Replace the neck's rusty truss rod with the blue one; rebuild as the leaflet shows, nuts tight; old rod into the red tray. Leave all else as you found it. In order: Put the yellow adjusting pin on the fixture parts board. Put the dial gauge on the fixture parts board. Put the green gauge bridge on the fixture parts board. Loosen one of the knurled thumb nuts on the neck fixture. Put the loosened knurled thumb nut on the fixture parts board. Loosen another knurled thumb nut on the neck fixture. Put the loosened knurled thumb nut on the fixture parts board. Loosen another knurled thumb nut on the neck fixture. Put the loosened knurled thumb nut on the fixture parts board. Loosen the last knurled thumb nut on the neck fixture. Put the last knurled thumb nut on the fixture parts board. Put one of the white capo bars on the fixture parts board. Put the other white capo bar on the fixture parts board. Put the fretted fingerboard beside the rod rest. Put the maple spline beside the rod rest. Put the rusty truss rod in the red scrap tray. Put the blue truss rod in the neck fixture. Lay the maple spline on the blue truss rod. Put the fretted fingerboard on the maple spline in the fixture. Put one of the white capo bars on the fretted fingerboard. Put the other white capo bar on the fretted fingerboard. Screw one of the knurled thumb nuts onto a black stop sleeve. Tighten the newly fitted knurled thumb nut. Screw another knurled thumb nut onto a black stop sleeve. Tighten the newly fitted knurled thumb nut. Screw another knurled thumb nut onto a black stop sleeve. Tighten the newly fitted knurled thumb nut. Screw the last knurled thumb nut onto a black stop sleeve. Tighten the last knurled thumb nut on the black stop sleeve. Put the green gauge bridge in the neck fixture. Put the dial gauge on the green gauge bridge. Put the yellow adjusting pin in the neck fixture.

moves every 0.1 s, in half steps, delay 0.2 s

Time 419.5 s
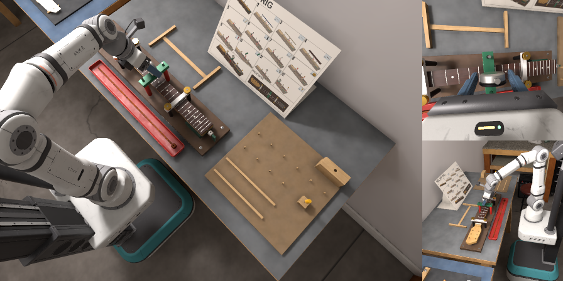C572 R444693372540591507568476430072e401606283

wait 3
R498482498
R498462498
R500428500
R502404500
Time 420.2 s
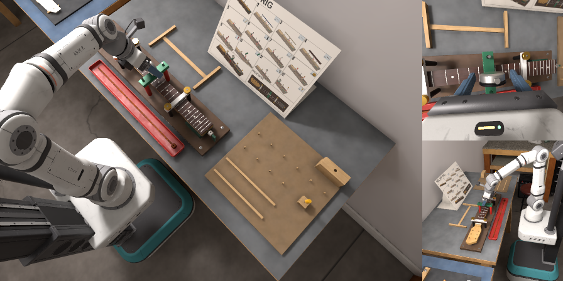C572 R444692372540591507568476430079e401606282

R509398493
R522416480500500502460
R550452457498500504460
R575484434499500506460
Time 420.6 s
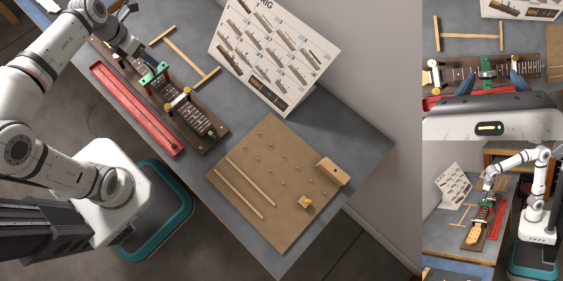C572 R444675371540591507568476430079e400606277

R594510418499502508460
R599522411497502508461
R603526411497502508500
R603526411497502508500
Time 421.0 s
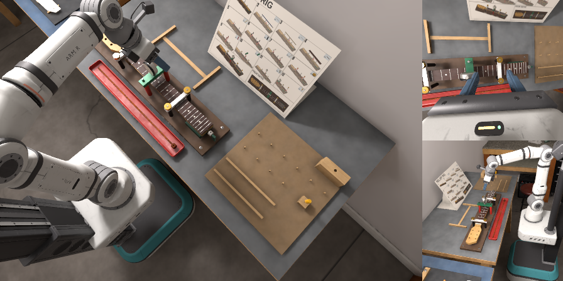C572 R458670359535593507569479430058e397606272

R603526409499502508500
R601528409499500508500
R603528409497500508500
R603526411497502508500
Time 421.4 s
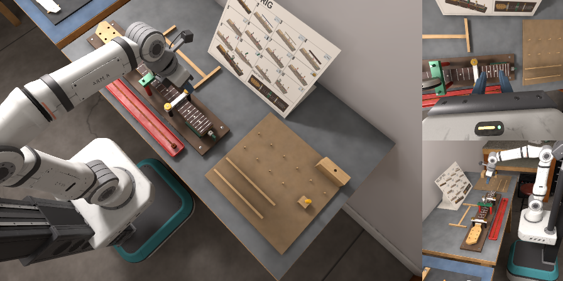C572 R479675341529596505569483430028e396606274

R605526410497502508500
R603528411497502508500
R603528411497502508500
R603528411497502508500
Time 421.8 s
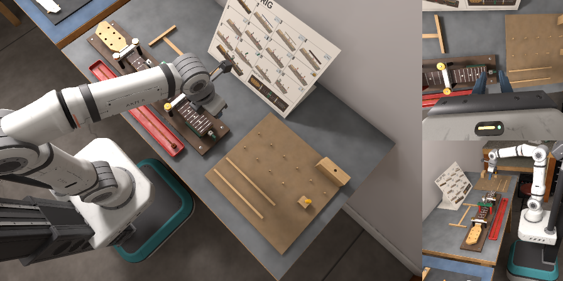C572 R500680323522597504570488430028e405606280

R603528409497502508500
R603528409497502508500
R603528411497500508500
R603528411497500508500
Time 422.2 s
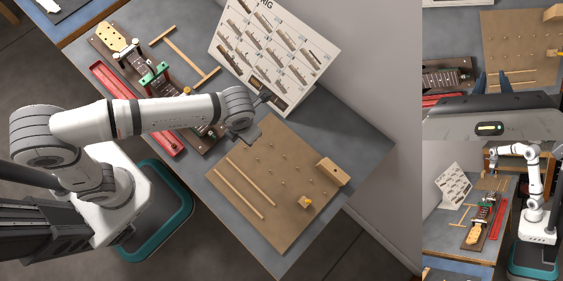C572 R521685304515599503570491429028e423609282

R605528410497502508500
R605528408497502508500
R603528409497502508500
R601530411497502508500
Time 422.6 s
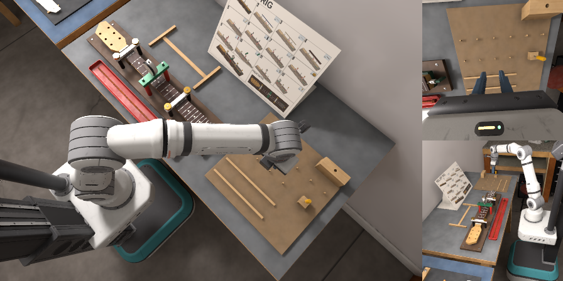C572 R542690286509600502570495429028e445617280

R596532417499500508500
R583536427499500508500
R557536450
R531532475
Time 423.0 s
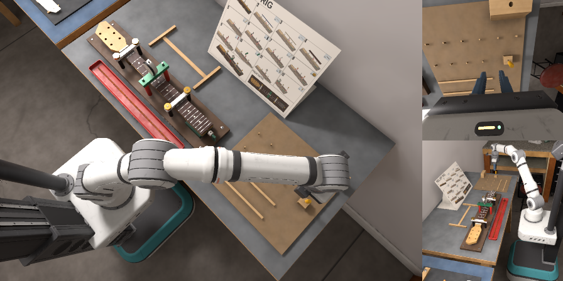C572 R562696268502600501570499428028e468633273

R511518493
R504506498498500500500
R500502500
hold
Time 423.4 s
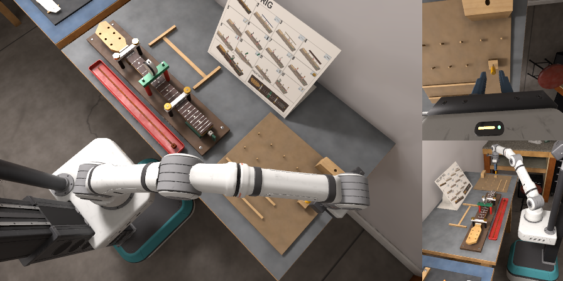C572 R570702261500600500570500428028e478644270

R500502500
R500514500
R498530498
R498538498
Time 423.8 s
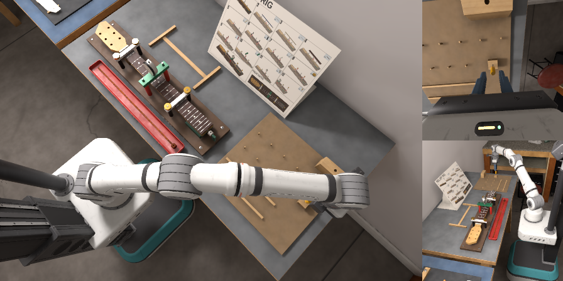C572 R570703261499600500570500428028e478644270

R498536498
R500526500
R500514500
hold
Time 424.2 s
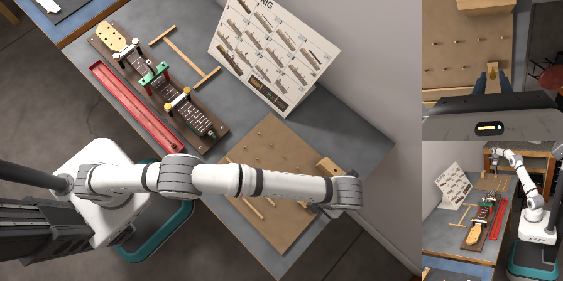C572 R570709261499600500570500428028e478644270

hold
R500500500500500500472
hold
hold
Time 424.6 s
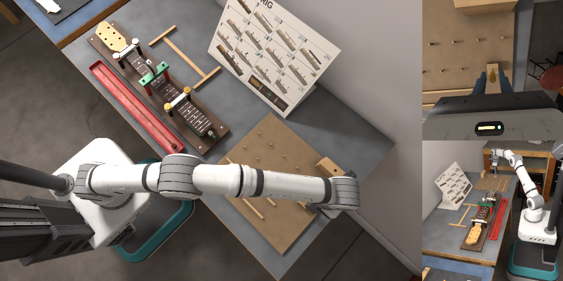C572 R570711261499600500570500428028e478644270

R500500500
hold
hold
hold
